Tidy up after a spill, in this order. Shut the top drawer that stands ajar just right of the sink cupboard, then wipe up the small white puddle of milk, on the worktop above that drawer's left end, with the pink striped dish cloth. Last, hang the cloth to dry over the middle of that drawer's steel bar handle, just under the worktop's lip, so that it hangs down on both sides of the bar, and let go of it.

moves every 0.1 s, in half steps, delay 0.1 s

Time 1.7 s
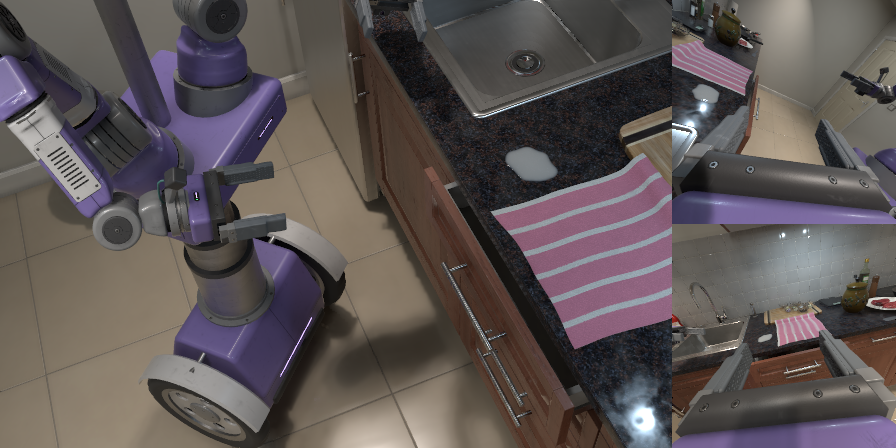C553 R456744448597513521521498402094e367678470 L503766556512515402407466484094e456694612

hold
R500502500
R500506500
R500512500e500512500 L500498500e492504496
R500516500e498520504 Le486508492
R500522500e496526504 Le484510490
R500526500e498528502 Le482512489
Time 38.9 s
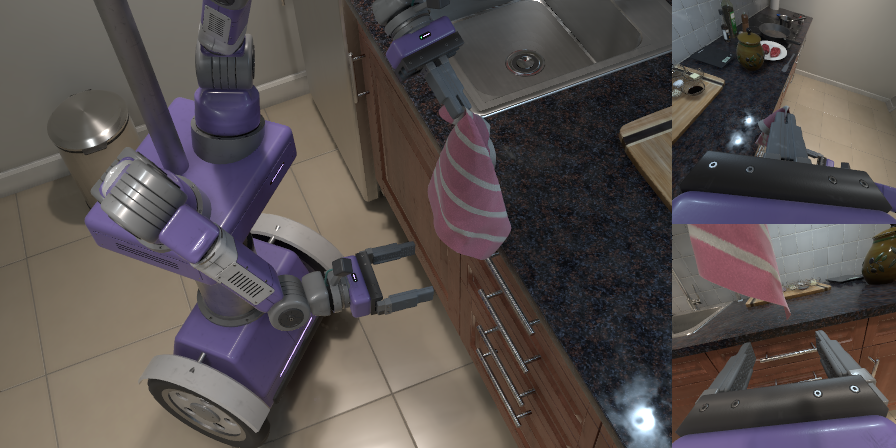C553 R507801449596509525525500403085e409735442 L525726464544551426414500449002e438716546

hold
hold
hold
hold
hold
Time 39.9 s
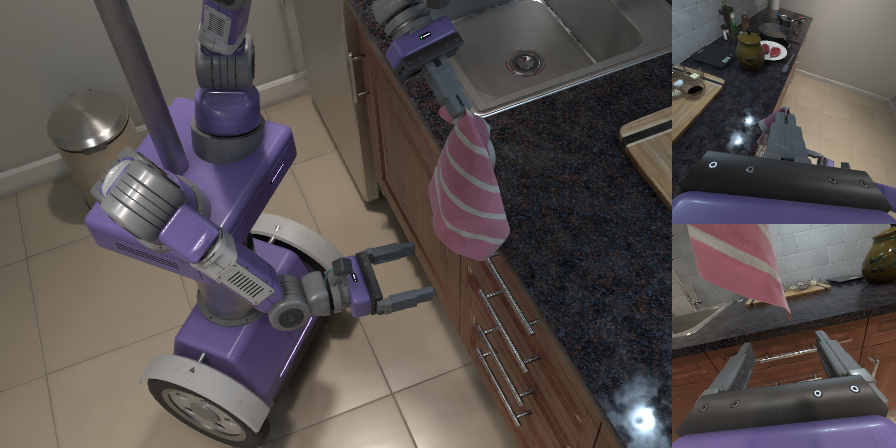C553 R507801449596509525525500403085e409735442 L525726464544551426414500449002e438716546

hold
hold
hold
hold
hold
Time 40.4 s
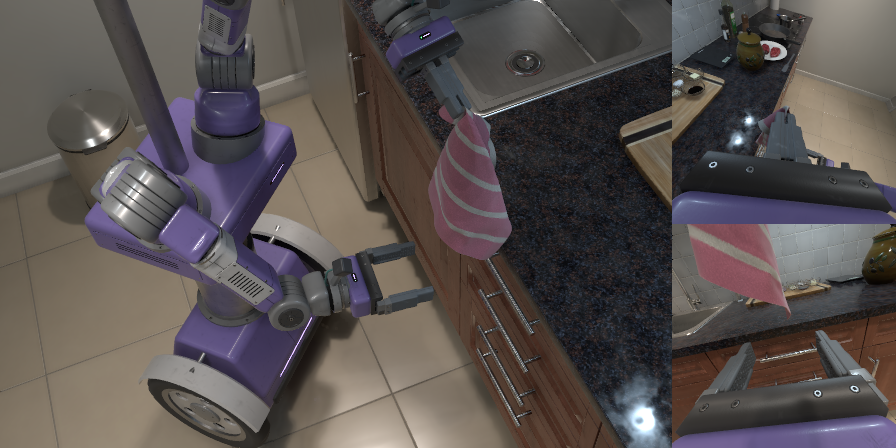C553 R507801449596509525525500403085e409735442 L525726464544551426414500449002e438716546

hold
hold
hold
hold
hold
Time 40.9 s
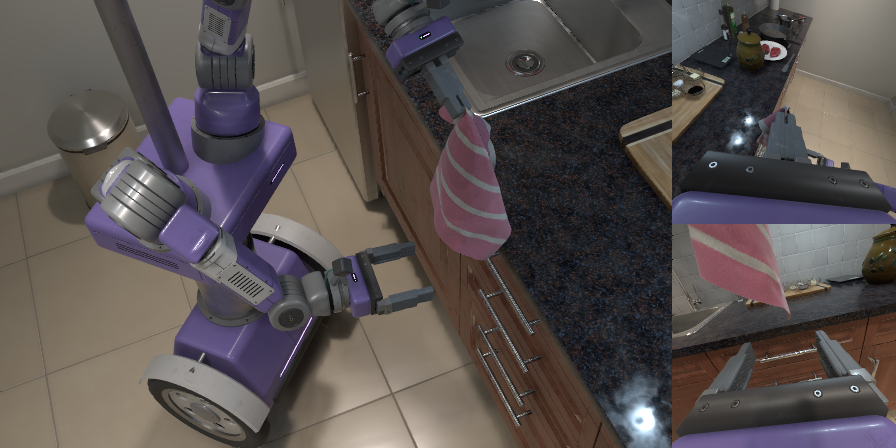C553 R507801449596509525525500403085e409735442 L525726464544551426414500449002e438716546

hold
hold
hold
R504486500500502502503
R510474498498504506500
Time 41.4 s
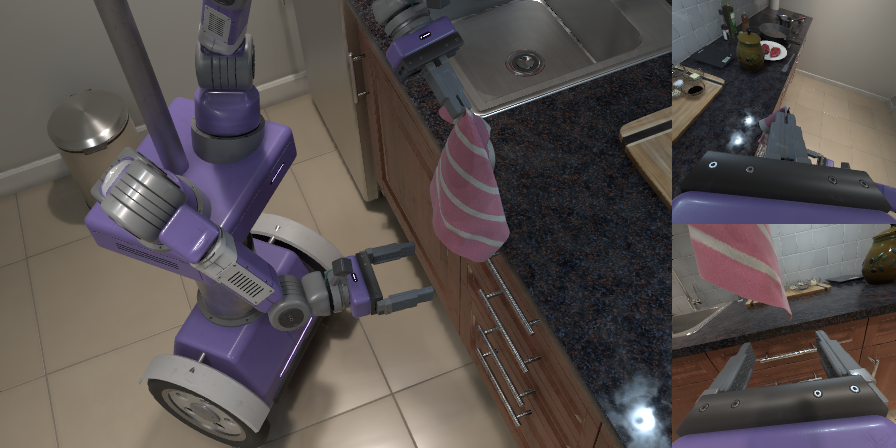C553 R507801449596509525525500403085e409735442 L525726464544551426414500449002e438716546

R514462500498504508500
R516458500498506510500
R514466500498506508500
R510476500498504506500
R506486498
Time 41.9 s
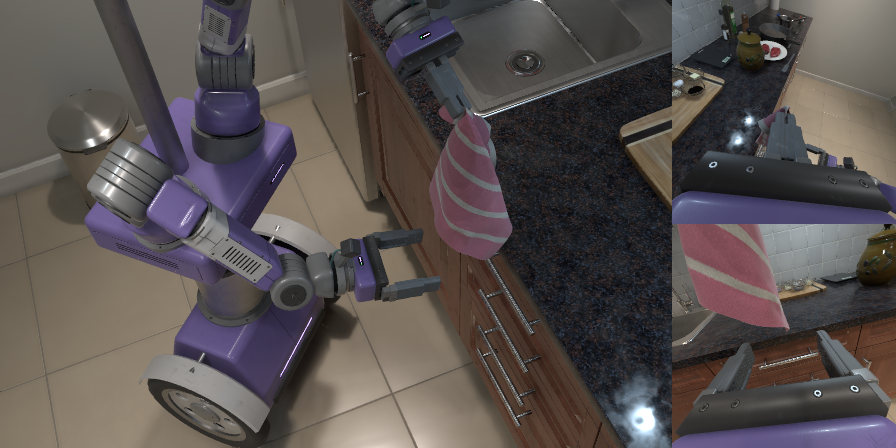C553 R511792449597516520521500402088e404727449 L525726464544551426414500449002e438716546

hold
hold
hold
hold
hold
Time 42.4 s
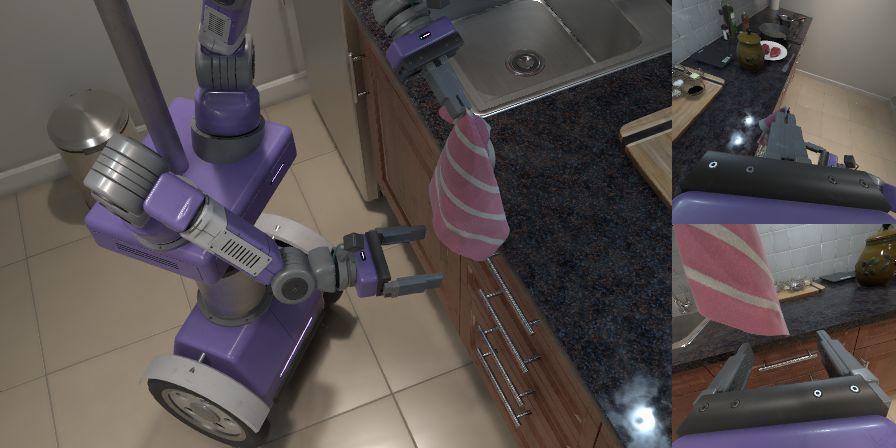C553 R512791448596517520520500402088e404727449 L525726464544551426414500449002e438716546

hold
hold
R522498507500506498504
R544496517500510496500
R555496520500510496500
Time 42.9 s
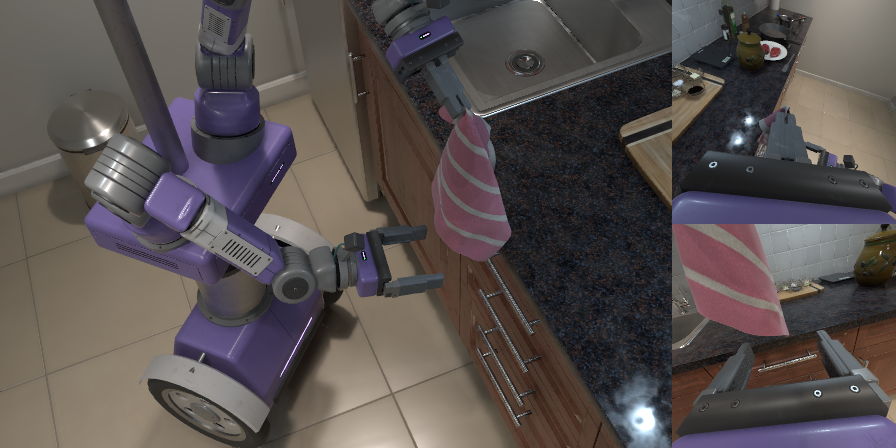C553 R513790449597517518518500402088e405727449 L525726464544551426414500449002e438716546

R554498516500510496500
R552500513
R548504509
R542506507502502500500
R536504505
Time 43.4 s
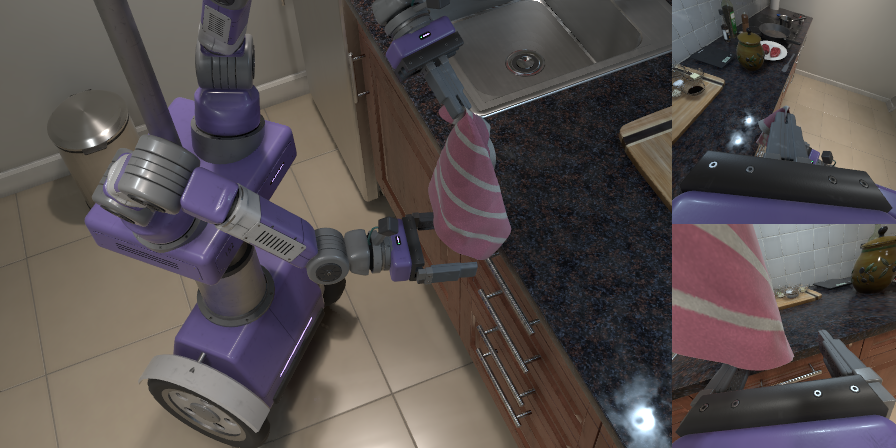C553 R528790453598514512512500401092e415731451 L525726464544551426414500449002e438716546

R522502501
hold
hold
R498500502498500500460
R500500500498500500460
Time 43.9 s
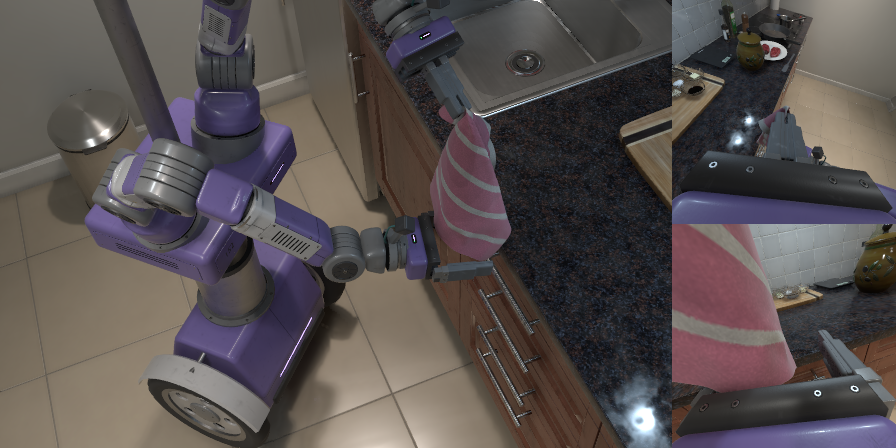C553 R533791454598514511511501401092e419733451 L525726464544551426414500449002e438716546

R500500500500500500460
hold
R500500500500500500460
R500498500500500500460
R500500500500500500460
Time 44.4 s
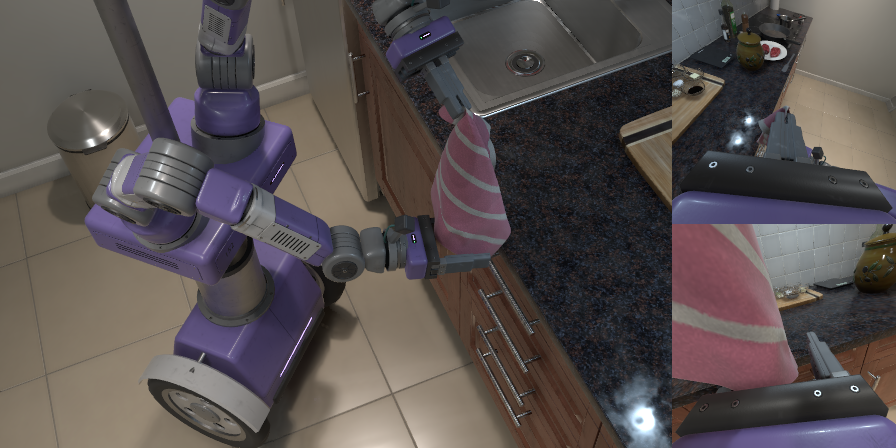C553 R533791454598514511511500401055e419733451 L525726464544551426414500449002e438716546

R500500500500500500460
R500500500500500500460
hold
hold
hold
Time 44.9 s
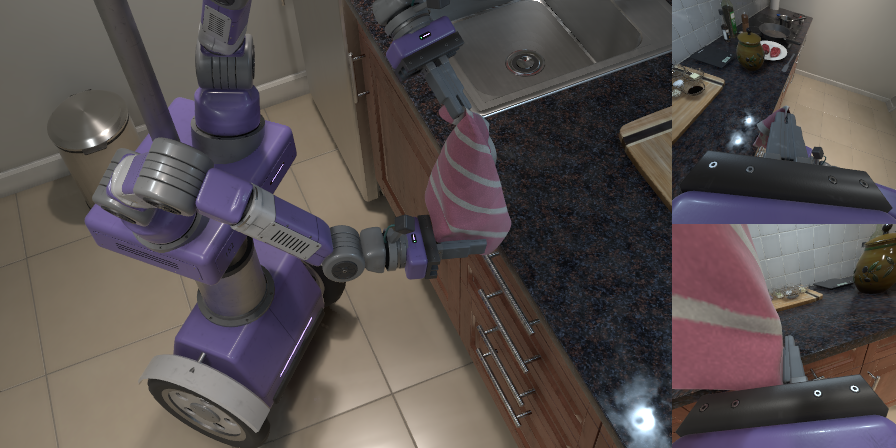C553 R533791454598514511511500401006e419733451 L525726464544551426414500449002e438716546

hold
hold
hold
hold
R502512502502498492500 L516520504
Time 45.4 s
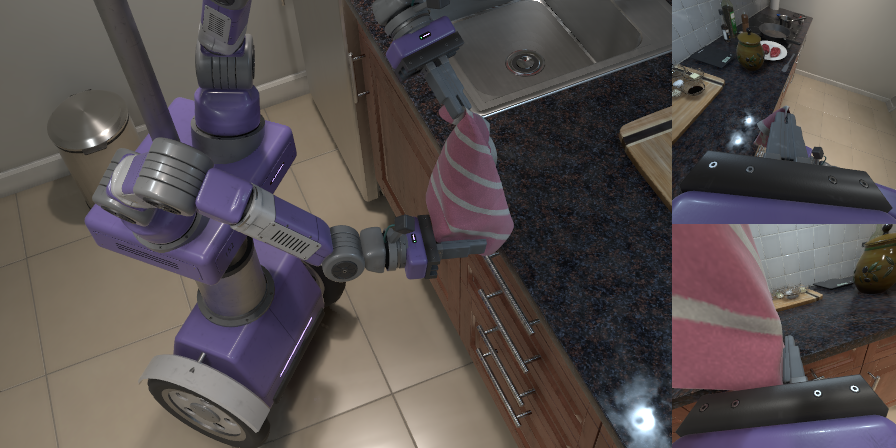C553 R533791454598514511511500401006e419733451 L525726464544551426414500449002e438716546

R504524504504496486500 L534542507500498500500
R506536502505492480500 L554564508
R506542504505490476500 L562576510502498500500
R506546504505490472500 L566582512502496502500e542524483
R506546506505492472500 L568584512502496502500
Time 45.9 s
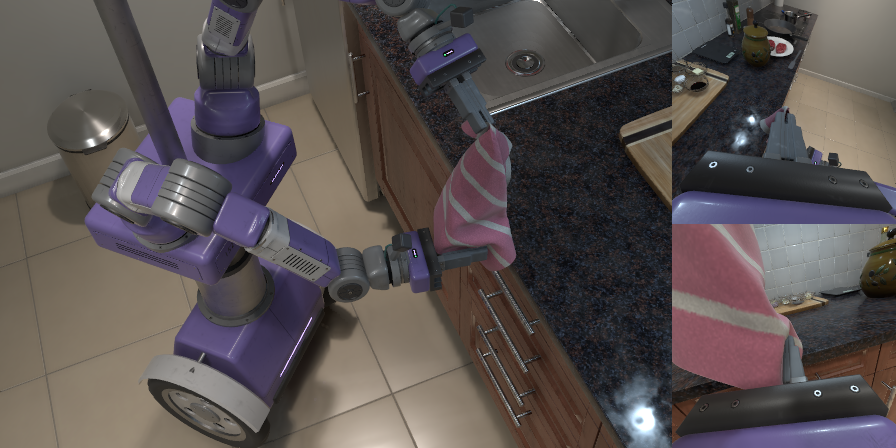C553 R534798454599500517517501401006e425743447 L535738466545551427415500448002e444718545

R504546504505492472500 L570584512502496500500
R504546504507490472500 L568582514500496500500
R502546506507490472500 L566580512500496500500
R502542504505492474500 L562574512502496500500
R502534502503494480500 L548558509
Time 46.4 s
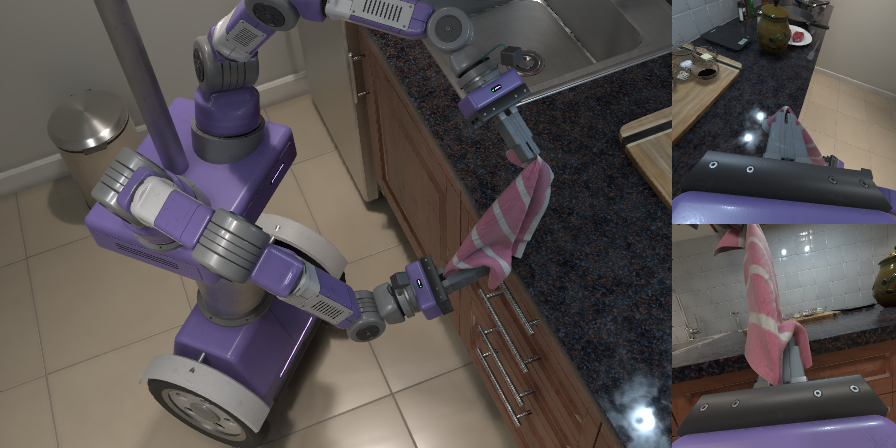C553 R535810456593473524525501403006e435767441 L554761469547553429417500445002e458727541

R500524502504494488500 L534538507500498500500
R498510502502498494500 L516518504
R498502500500500498500
hold
hold
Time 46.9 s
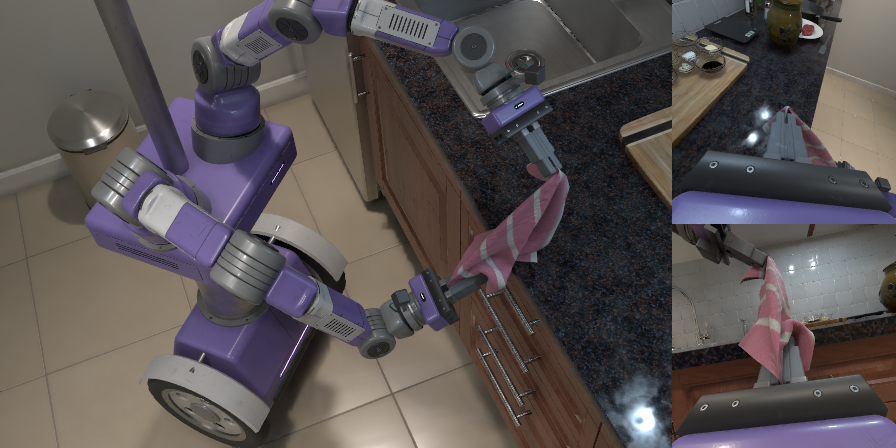C553 R535816456589462526528500404006e438778440 L562771470548553430417500444002e465733540

hold
hold
hold
hold
hold
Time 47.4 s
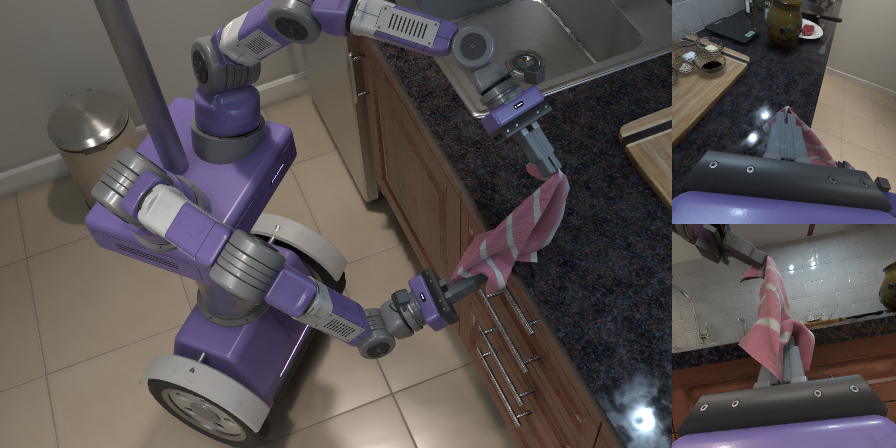C553 R535816456589463526528500404006e438778440 L562771470548553430417500444002e464733540

hold
hold
hold
hold
hold
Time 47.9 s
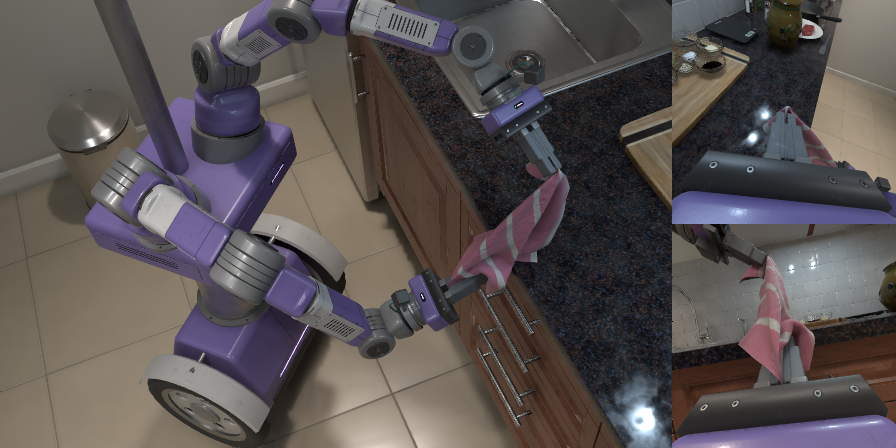C553 R535816456589463526528500404006e438778440 L562771470548553430417500444002e464733540

hold
hold
hold
R508510506502500494500 L510512504
R518520513504500486500 L518524507
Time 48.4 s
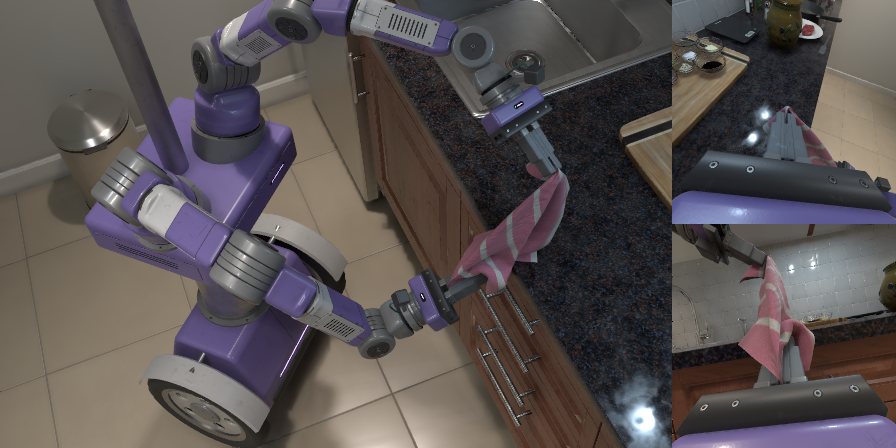C553 R535816456589463526528500404006e438778440 L562771470548553430417500444002e464733540

R524528517505500482500 L524534509
R524526515506500484500 L524532507
R524526515504500490500 L518530505
R524524515500500498500 L514530506
R522520513498500508500 L508526504
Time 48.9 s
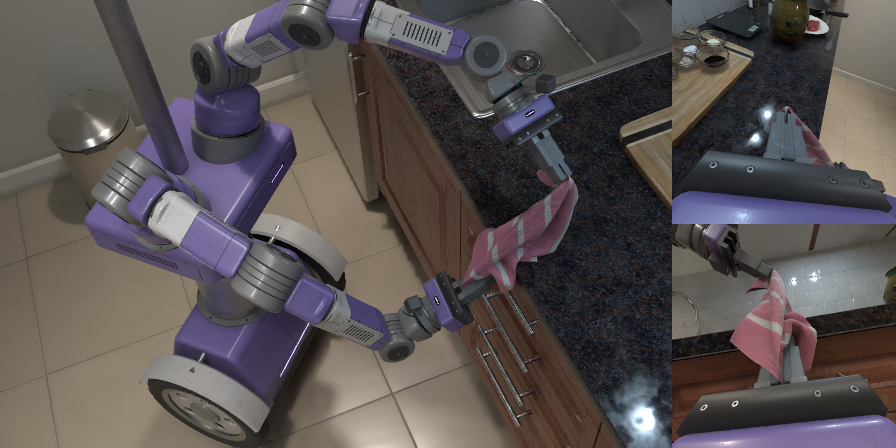C553 R541822460583451525528500404006e444794446 L567779472548553430417500444002e470737540

R520514507496500516500 L502522502
R518510505495500518500 L496518498
R516512506495500518500 L496516498
R510512504495500518500 L498512498
R506510502495500518500 L498510500
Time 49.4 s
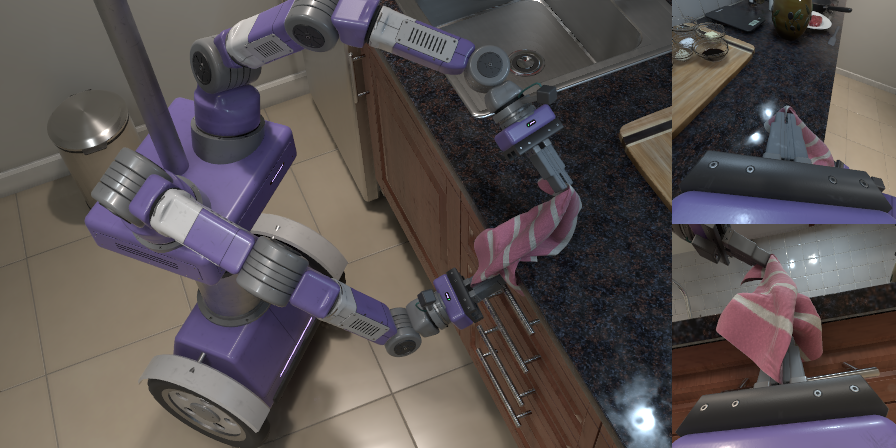C553 R547826462589462526528500404006e445792448 L568784473548553430417500444002e471738541

R504508502495500518500 L496510500
R504510502495498518500 L498508500
R504510502495498518500 L498508500
R504510502495500518500 L496510498e496500492
R504508502495500518500 L496508498
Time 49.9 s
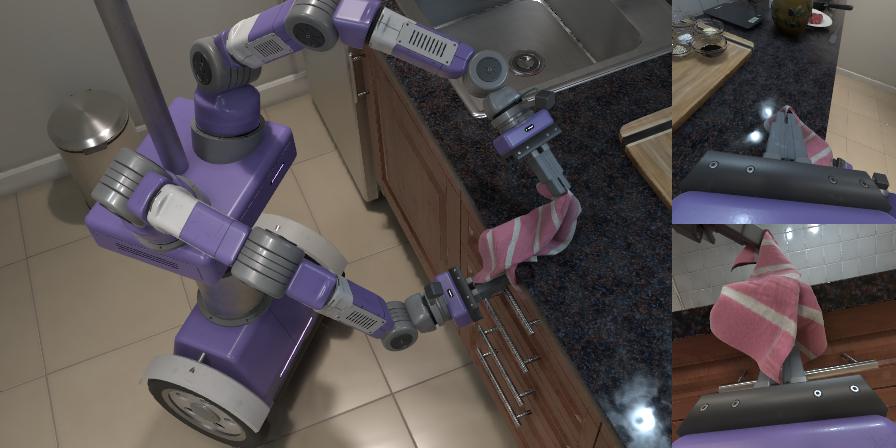C553 R548829463594479528529500404006e445784447 L567787473548553430417500444002e471738541

R504510502495500518500 L496508498
R504510500495500518500 L496508498
R504510500495500518500 L498508500
R504510502495500518500 L498508498
R504508502495500518500 L498510498
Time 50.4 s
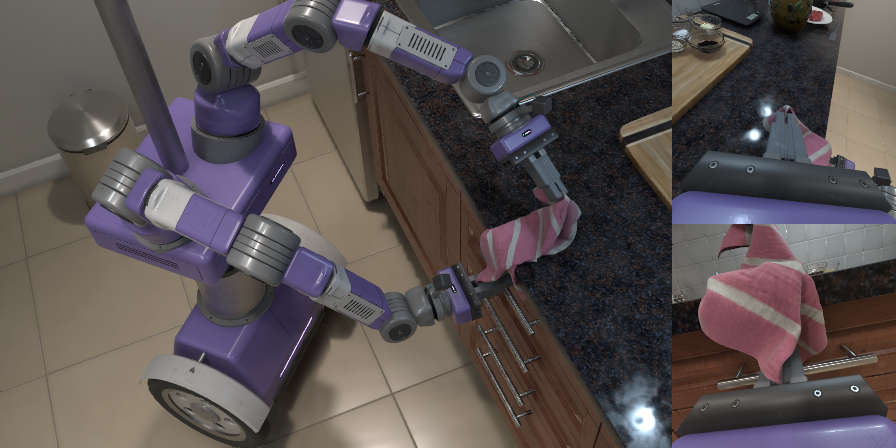C553 R549832463596497528529500404006e444777448 L566789472548553430417500444002e471738540

R502508502494500516500 L496508498
R502506500496500512536 L496506500
R500506500498500508500
R500502500
hold
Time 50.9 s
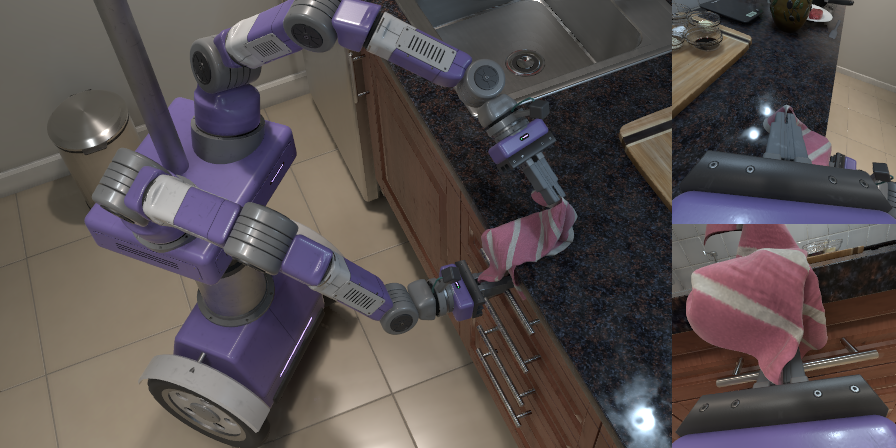C553 R550834463595510528528500404013e444771449 L565791472548553430417500444002e471738540

hold
hold
hold
hold
hold
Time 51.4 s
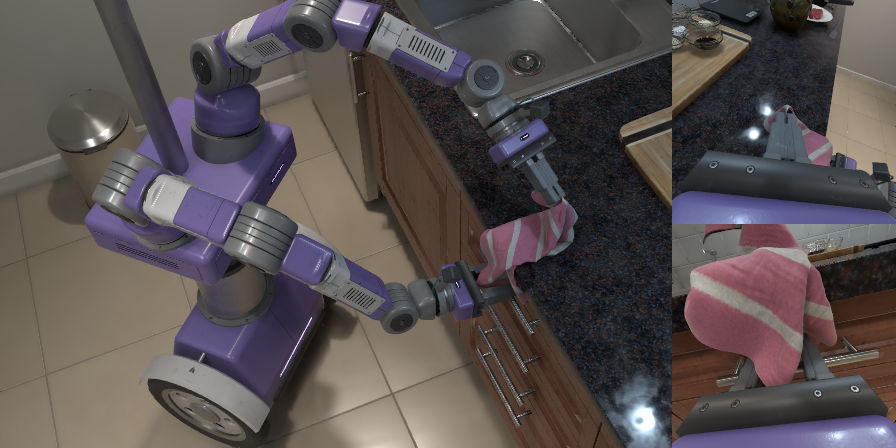C553 R550834463595511528528500404042e444771449 L565791472548553430417500444002e471738540

hold
hold
hold
hold
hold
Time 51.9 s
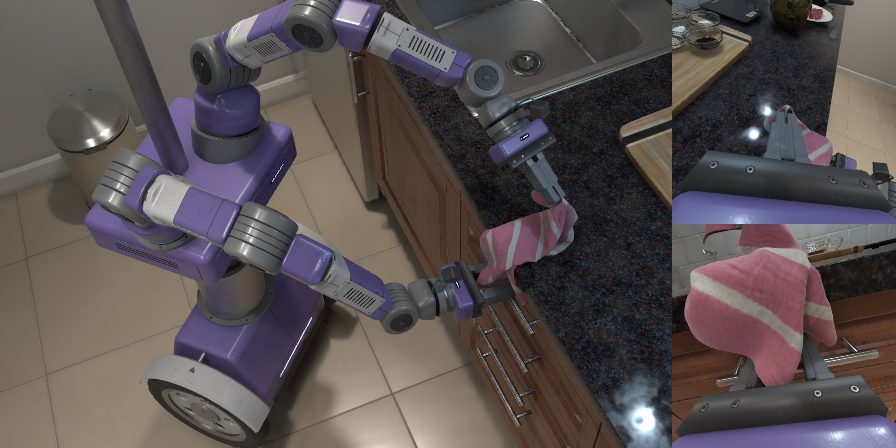C553 R550834463595511528528500404042e444771449 L565791472548553430417500444002e471738540

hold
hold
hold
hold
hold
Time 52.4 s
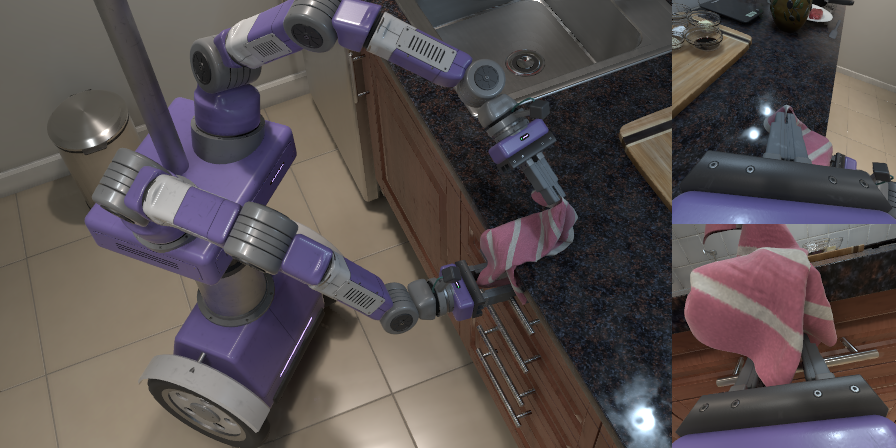C553 R550834463595511528528500404042e444771449 L565791472548553430417500444002e471738540

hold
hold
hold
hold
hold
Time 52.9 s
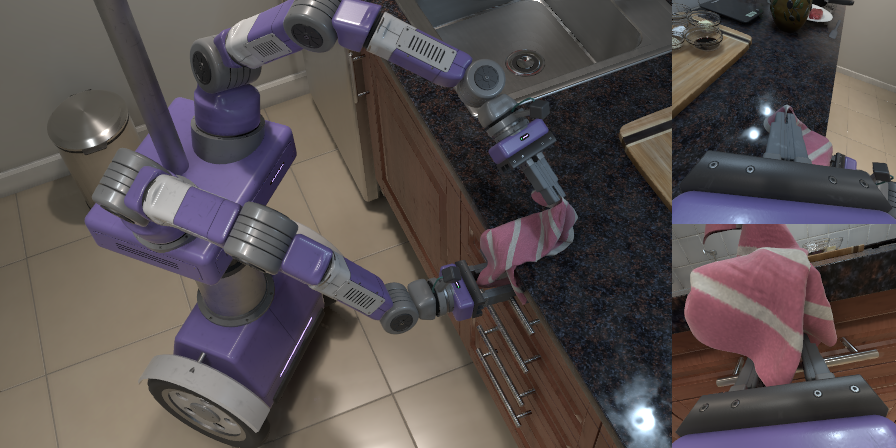C553 R550834463595511528528500404042e444771449 L565791472548553430417500444002e471738540

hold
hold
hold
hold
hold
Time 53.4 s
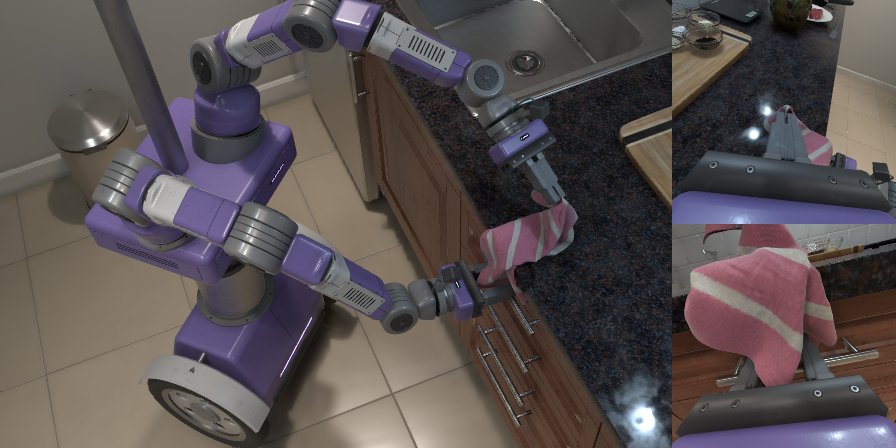C553 R550834463595511528528500404042e444771449 L565791472548553430417500444002e471738540

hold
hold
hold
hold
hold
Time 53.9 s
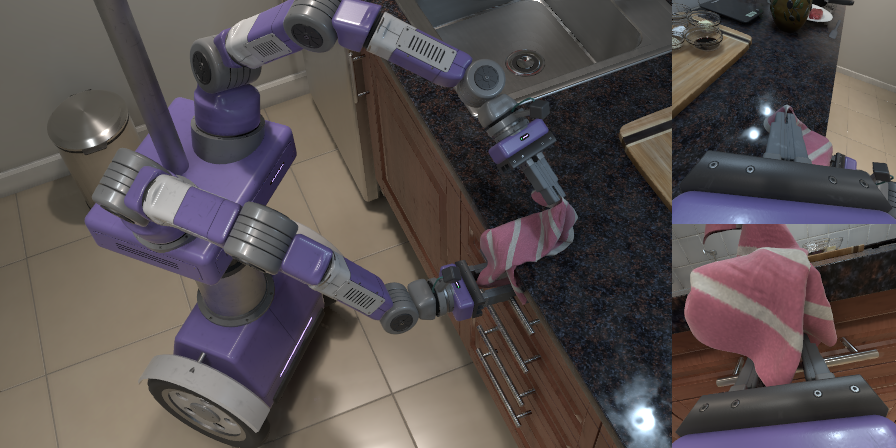C553 R550834463595511528528500404042e444771449 L565791472548553430417500444002e471738540

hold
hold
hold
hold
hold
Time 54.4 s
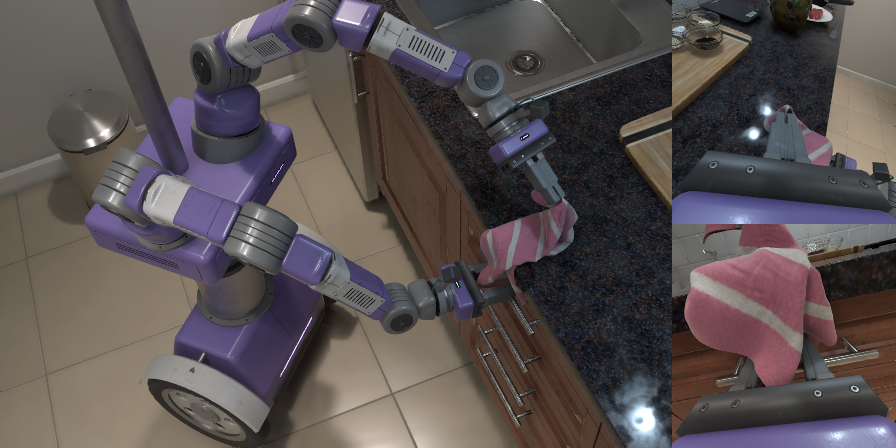C553 R550834463595511528528500404042e444771449 L565791472548553430417500444002e471738540

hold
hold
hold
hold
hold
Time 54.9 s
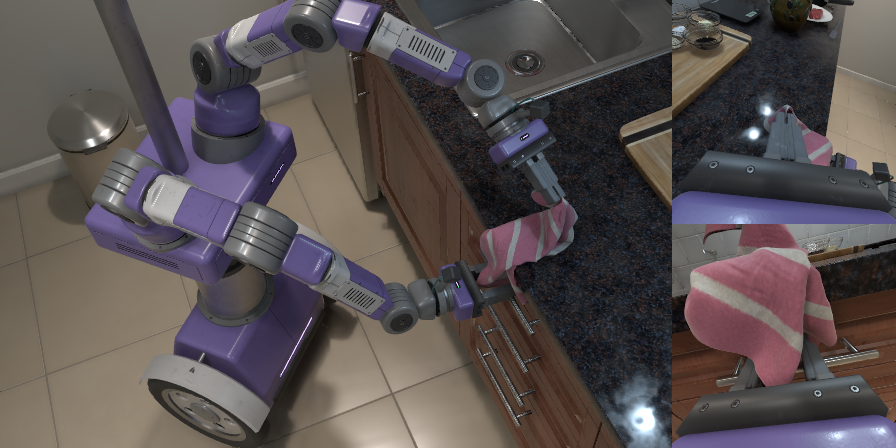C553 R550834463595511528528500404042e444771449 L565791472548553430417500444002e471738540

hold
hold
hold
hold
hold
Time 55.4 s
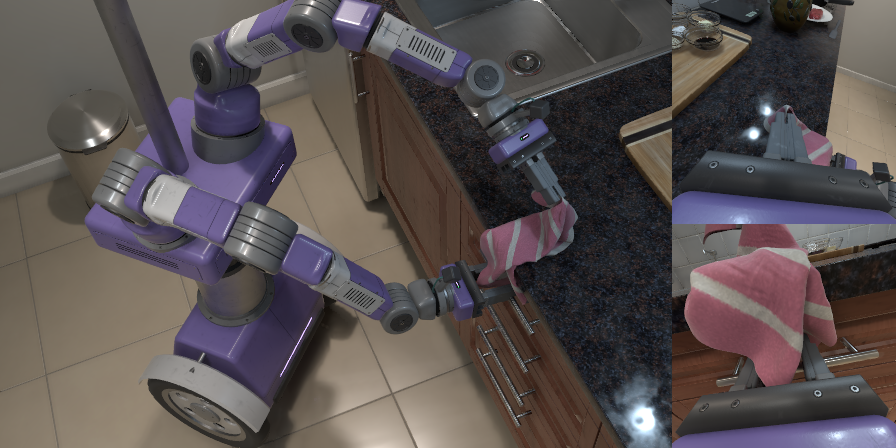C553 R550834463595511528528500404042e444771449 L565791472548553430417500444002e471738540

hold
R496500498
R480498493
R460496485500500500533
R445498480
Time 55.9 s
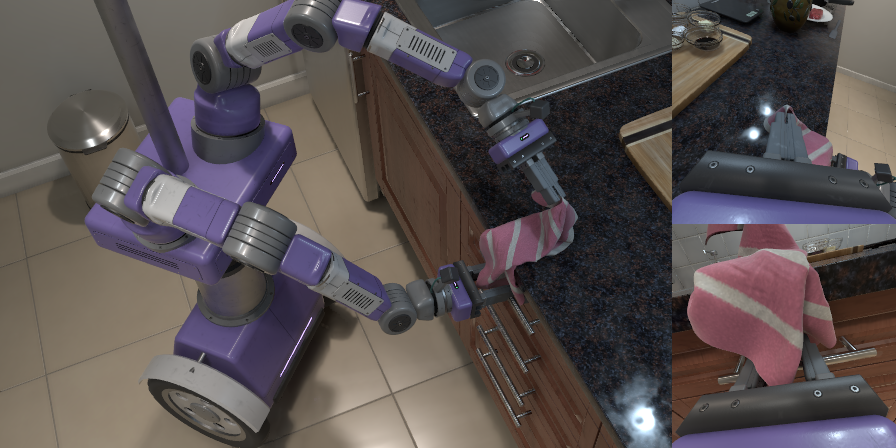C553 R547833462595511528528500404042e442769447 L565791472548553430417500444002e471738540

R443506478500498498500
R455530477502498494500
R471554479504500492500
R484556482504500492500e508560490
R490542488502500492500
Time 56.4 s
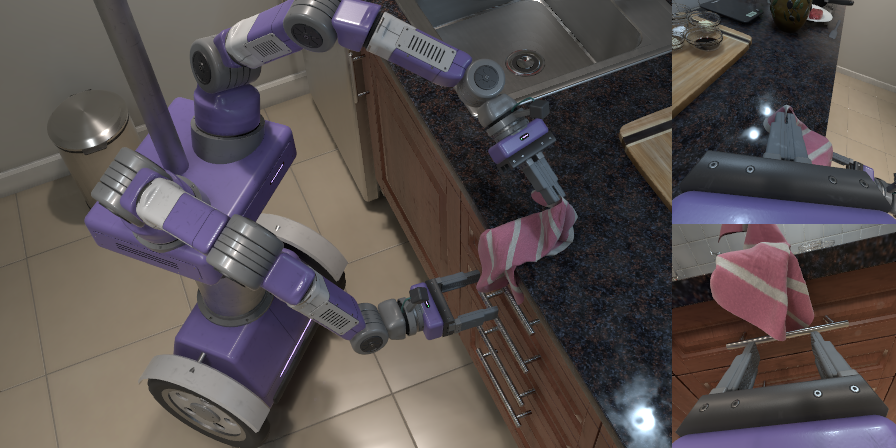C553 R536839457596507528529500404075e439772442 L565791472548553430417500444002e471738540

R494522494
hold
hold
hold
hold
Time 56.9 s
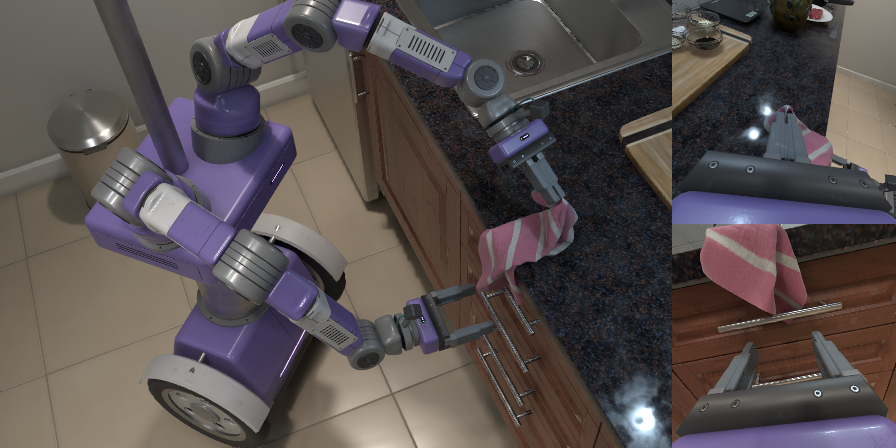C553 R534845455596503529529500404075e439779441 L565791472548553430417500444002e471738540

hold
hold
R506502502502502494500
R512502502504504488500
R514502502503506482500
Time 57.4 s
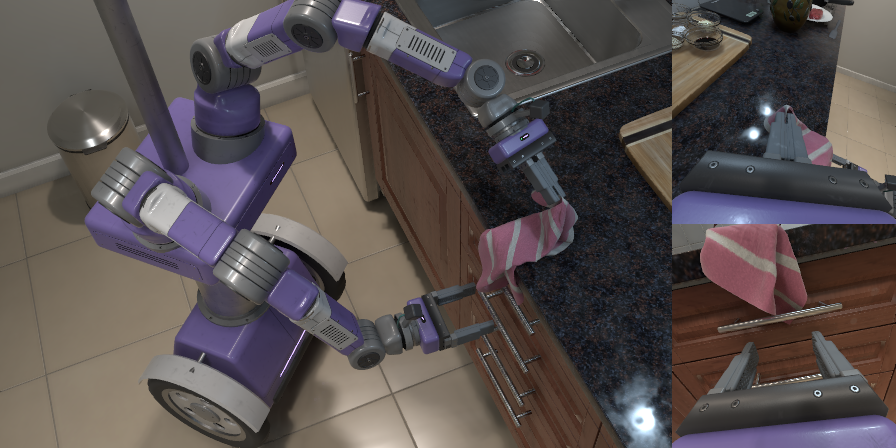C553 R535845455596502528528500404075e440780441 L565791472548553430417500444002e471738540

R516502504503508480500
R516502504503508480500
R516502504505508480500
R514502504505508480500
R514502504503508480500
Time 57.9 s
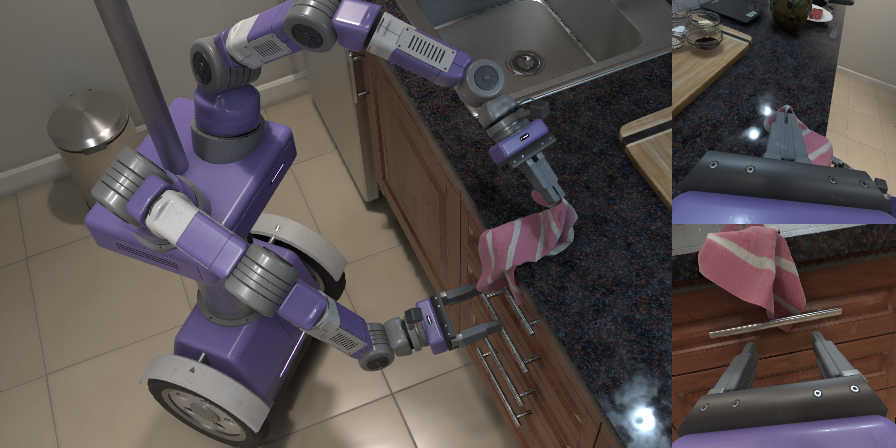C553 R539845456596483521522499402075e442793443 L565791472548553430417500444002e471738540

R514502502503508480500
R516502504505508480500
R514502502504506484500
R508502502504504488500
R504500502502502492500
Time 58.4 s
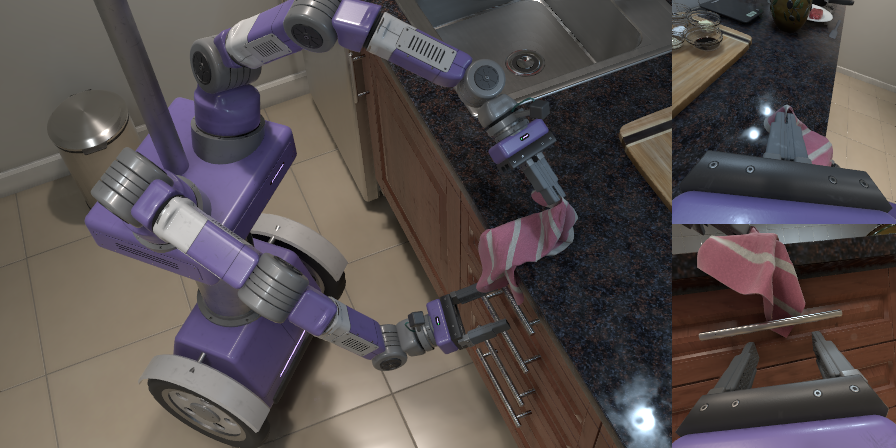C553 R543846457593466514515500401075e444806448 L565791472548553430417500444002e471738540

hold
hold
hold
R512494502500500500483
R526488503
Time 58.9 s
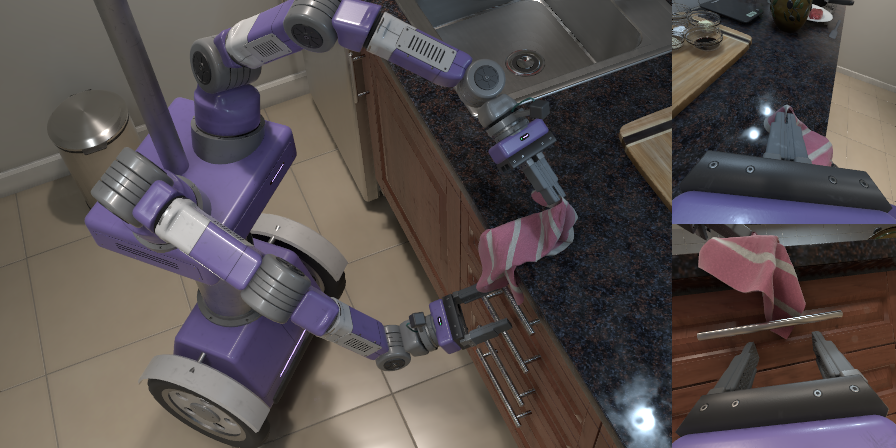C553 R544846457592462513514500401075e444809450 L565791472548553430417500444002e471738540

R532486505
R532486507
R530486507
R526488503
R516492502
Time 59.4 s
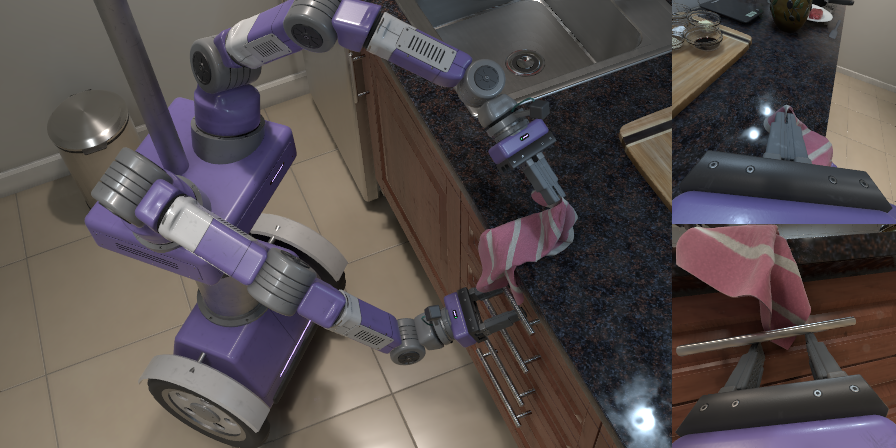C553 R552842458592462513514500401058e446810454 L565791472548553430417500444002e471738540

R514494502500502502460
R512494502500504500460
R514494490500508500460
R510496492500506500490
R506496496500504498492
